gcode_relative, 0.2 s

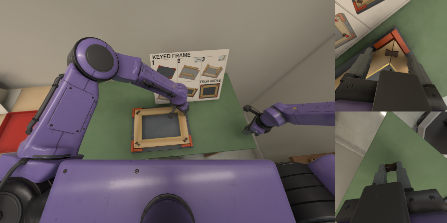R 310 -426 65, 1 0 -100, -77 64 -1, 25. L 448 -74 47, 14 -12 -98, -64 -77 0, 80. Base. Head 0 64. Camera 112 -1 707, 44 0 -90, 0 -100 0

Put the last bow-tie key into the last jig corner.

T1 G91 G1 X1.4 Y45.5 Z3.4 A0.1 B0.4 C-9.7 S0.0
T2 G91 G1 X-3.3 Y19.9 Z11.5 A0.6 B0.4 C0.0 S82.8
